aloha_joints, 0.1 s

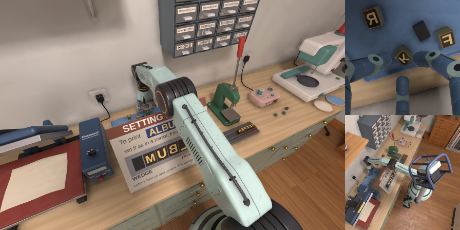R joints -3 65 43 0 67 -36, 690 36 917, 1 0 -100, 78 63 0, 31, tips 0 -24 146, 20 12 146, -20 12 146. Torso joints 318. Base. Head -25 47. Camera 40 176 1570, 61 -29 -74, -42 -91 0
[-0.052, 1.133, 0.753, -0.007, 1.177, -0.623, 0.22, 0.000, -0.024, 0.146, 0.020, 0.012, 0.146, -0.020, 0.012, 0.146, 0.318, 0.000, 0.000, 0.000, -0.438, 0.829]

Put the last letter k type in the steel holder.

[-0.055, 1.139, 0.750, -0.006, 1.172, -0.620, 0.22, 0.000, -0.024, 0.146, 0.020, 0.012, 0.146, -0.020, 0.011, 0.146, 0.318, 0.000, 0.000, 0.000, -0.438, 0.828]
